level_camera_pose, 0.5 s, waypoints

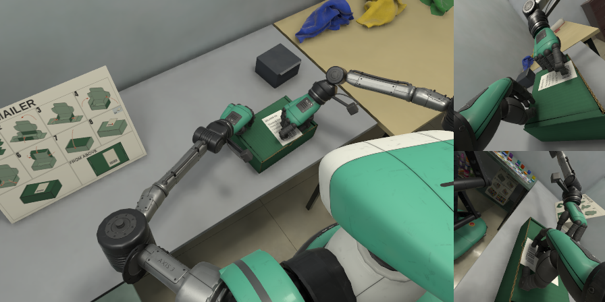R 225 911 621, -9 99 -5, -85 -10 -52, 30, tips 16 16 107, 16 77 108, 6 44 74, -10 40 66, -22 39 59. L 79 888 636, 21 91 37, -53 42 -73, 6, tips 15 -37 124, 21 -58 126, 4 -58 125, -12 -58 122, -28 -61 109. Base. Camera 1777, 2 85 52, 100 -2 0
R556728405491599495415490448030t500500500i500500500m500500500r500500500l500500500 L520722409521591537447542427006t500500500i500500500m500500500r500500500l500500500 B500500500

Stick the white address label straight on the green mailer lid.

R555727405486599491416483449028t500501499r500500499 L520725409520591536446541426021t500515504
